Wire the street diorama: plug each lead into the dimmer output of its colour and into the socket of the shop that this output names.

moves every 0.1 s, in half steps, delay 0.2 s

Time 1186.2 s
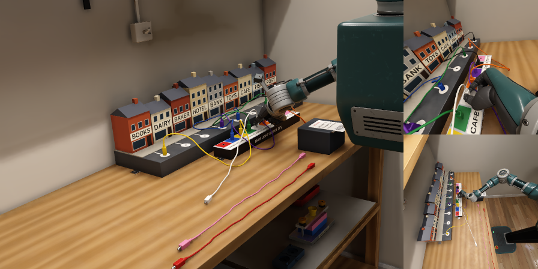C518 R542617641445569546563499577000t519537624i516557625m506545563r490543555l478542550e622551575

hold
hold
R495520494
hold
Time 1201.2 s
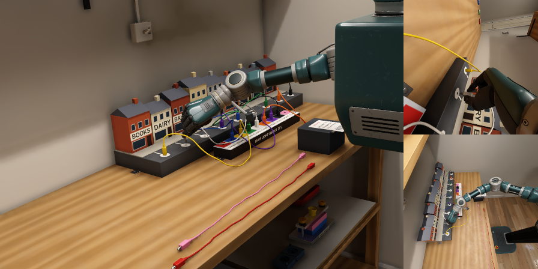C518 R480609597442571539438491422001t516535624i516556626m507545563r490543556l478542550e598557573

R500512497
R500510500
R502510501e492504497
R503508502
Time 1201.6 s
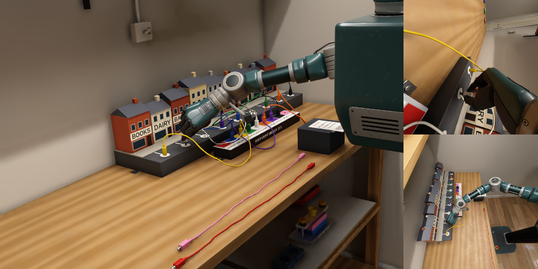C518 R480611597444572541437496422001t516535624i516556626m507545563r490543556l478542550e596556573

Rt502517494i503483493
Rt502520492i504480491
Rt503523491i505477489
Rt503525489i505474487
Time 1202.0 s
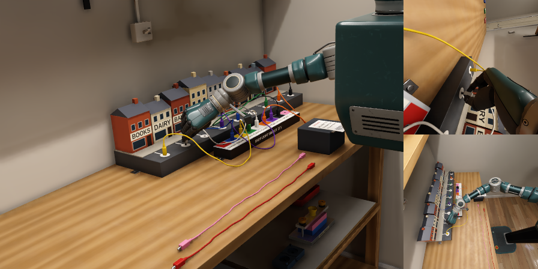C518 R480612598444572541437496422001t516535624i516556626m507545563r490543556l478542550e595556573

Rt503528488i506471486
Rt503529487i506470485
Ri506470484
hold
R503506500
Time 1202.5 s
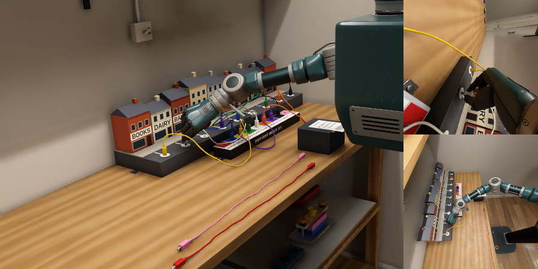C518 R480612598444572541437496422000t516536624i516556626m507545563r490543556l478542550e595556573

R503510500506500495500
R503514500512500494500
R503516502512500494500
R505516504
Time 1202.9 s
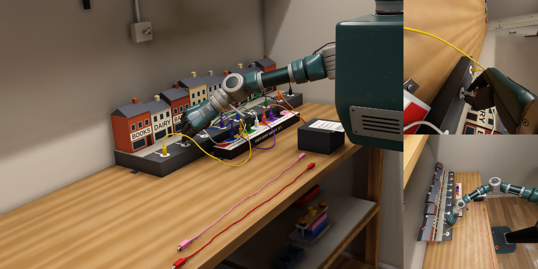C518 R480612598445571543438499422000t516536624i516556626m507545563r490543556l478542550e595556573

hold
hold
R506510502503500502500t504531485i507467482
R507506500506500505500i507466481
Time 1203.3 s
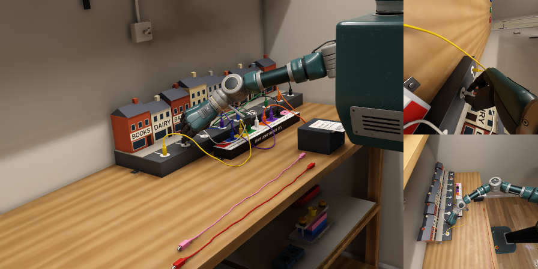C518 R480613598445570545438502422000t515536624i516557626m507545563r490543556l478542550e594555573

R509504501505502504500
R506506502
R506510505
R505518506503500500500
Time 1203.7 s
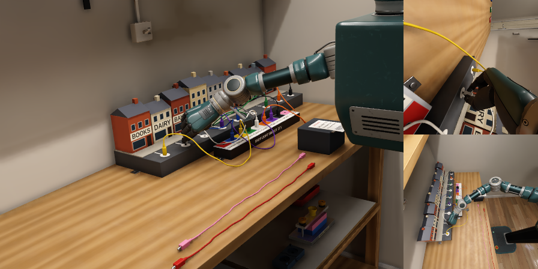C518 R480613597443568547437502422000t516536624i516557626m507545563r490543556l478542550e596555573

R508520506504500505500
R509524504504500508500
R505522506496500495500
R500518510490500480500
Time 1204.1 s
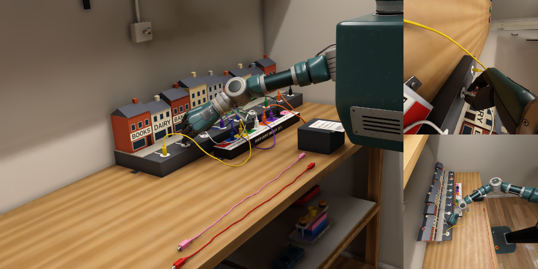C518 R480613598441565548438501422000t516537624i516557626m507545563r490543556l478542550e597557573

R500516510496502485500
R506518505506502499500
hold
hold
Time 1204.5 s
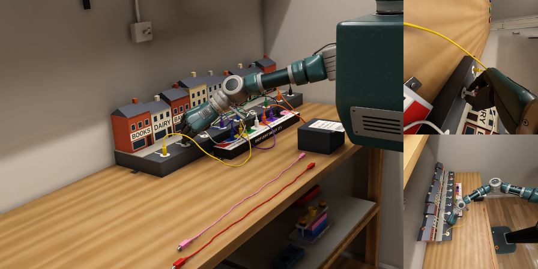C518 R480614598444569546438501422000t514537623i516557626m507545563r490543556l478542550e595556572

hold
R505512506
hold
R506516505
R505520504
R505520504
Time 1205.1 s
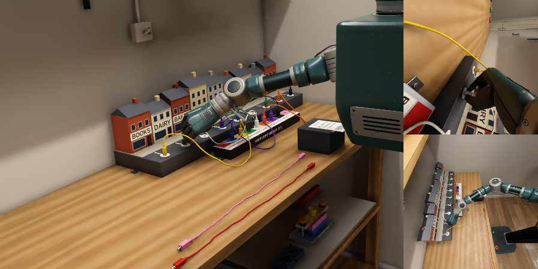C518 R480614598443568547438501422000t514537623i516558626m507545563r490543556l478542550e596557572

Ri507466481e498502499
R505510504
R504500501
R503496500
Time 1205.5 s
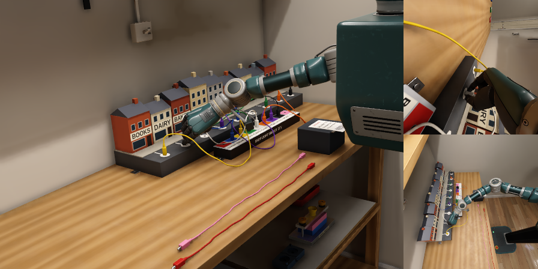C518 R480615597443567547438501422000t514537623i516558626m507545563r490543556l478542550e596558572

R504492498
R504492498
hold
hold
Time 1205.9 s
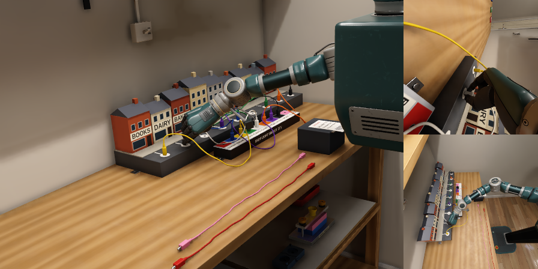C518 R480614597444568547438502422000t515537623i516557626m507545563r490543556l478542550e596556573

R502496497
R502500497t503523490i505474488
Rt501508497i502491497
R500500497t500499500i500501500
Rt500499500i500501500
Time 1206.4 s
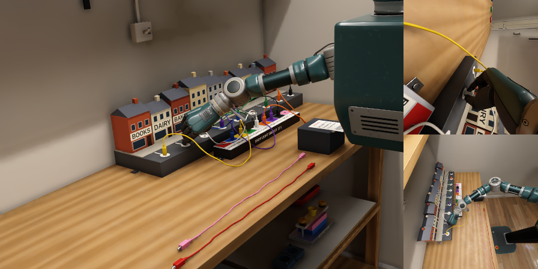C518 R480614597444568547437502422000t515537624i516558626m507545563r490543556l478542550e597556573

Rt500498500i499501500
Rt501498500i500502500
Rt501495500i500505499m500500502r500499501l500499501
Rt500492501i499509499r500499502l501497503
R502498497i499507499m500499507r500498506l500499504
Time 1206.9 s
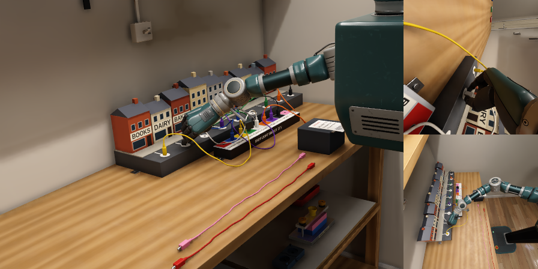C518 R480614597444568547437502422004t515534624i516560626m507545563r490543556l478542550e596556573

Ri499503500m499499504r500499504l501498504
R504494495m499499507r500498506l501499505
R515478486i500499500m499500505r500499505
R528458478t500501500i500498500m500500505l500501503e534462515
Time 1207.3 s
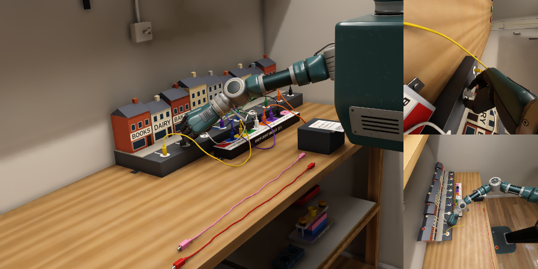C518 R480614597444568547437502422015t514527625i515568625m507544568r490541560l478540554e596556573

R541438478r500500502l500500502e547450517
R550430479r500500501e555444516
R568438478500506500500e573444511
R581454477500512500500e582446505
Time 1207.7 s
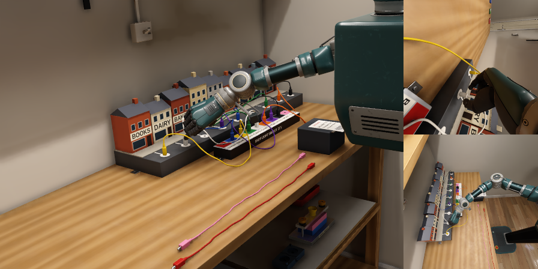C518 R485607594444568547437502422014t515527625i515567625m506543573r490540565l478539559e603549575

R571472480500518500500
R552486483498522499500e546464498
R537494483498524499500
R541496481498528499500
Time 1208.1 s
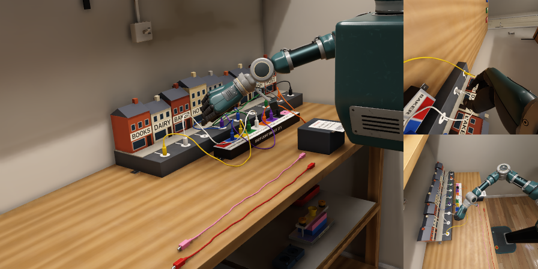C518 R500597591447567552431502427013t515527625i515567625m506543574r490540566l479539559e618537577

R551494480498532499500e558542488
R560494482500536500500
R565496485500538500500
R565498483499538502500
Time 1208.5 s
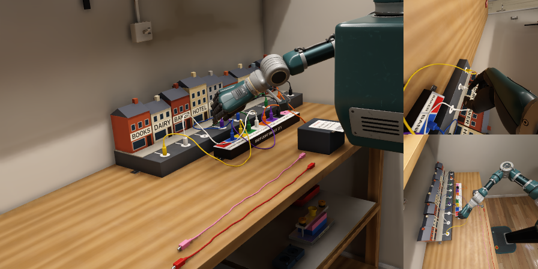C518 R509596588458568560419502442013t515527625i515567625m506543574r490540566l479539559e627539575

R566504481499538502500
R569506481500540500500
R569508483500540500500
R567510482500540500500
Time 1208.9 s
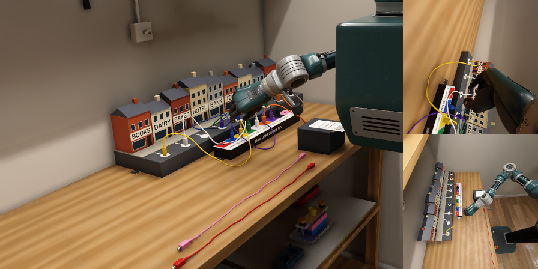C518 R524596585475569569406501465013t515527625i515567625m506543574r490540566l479539559e638543572

R566512484500538500500
R563514484498538499500
R562518486497540500500
R557520487498540499500
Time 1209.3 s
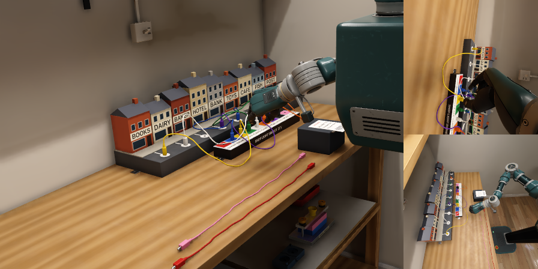C518 R539598582495569573400500493013t515527625i515567625m506543574r490540566l479539559e643544570

R554522490500540500500
R550524489500538500500
R546526491498538499500
R539526494498540499500e476516505
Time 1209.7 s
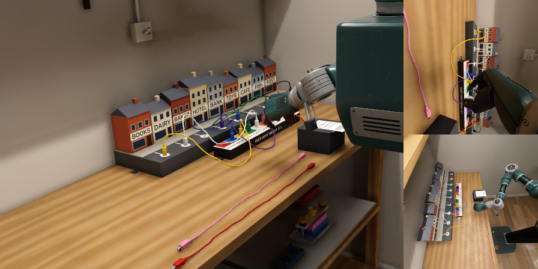C518 R552602580515570570402500521013t515527625i515567625m506543574r490540566l479539559e644547569

R532528496498540499500
R525530496501538498500
R520530497501536498500
R513524499500530500500
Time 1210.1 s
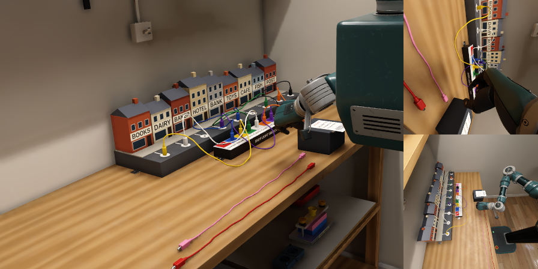C518 R561608579534571562412500547013t515527625i515567625m506543574r490540566l479539559e639550570

R509518501498524499500
R504512501500516500500
R502506497500506500500
hold
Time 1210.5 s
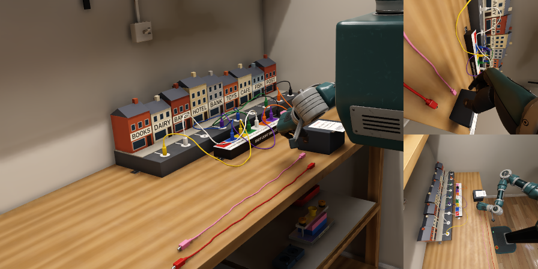C518 R565614579547570553425500566013t515527625i515567625m506543574r490540566l479539559e634556571

R500498497
hold
hold
hold
